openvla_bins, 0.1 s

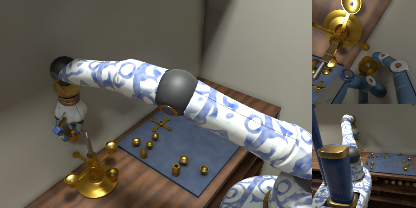R -259 96 912, -9 73 68, -76 -49 42, 41, tips 0 28 103, 26 12 151, -26 12 151. Base. Camera 802, -3 -80 -60

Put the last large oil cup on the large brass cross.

127 129 129 128 127 130 47 128 128 128 128 128 128 128 128 128 128 128 128
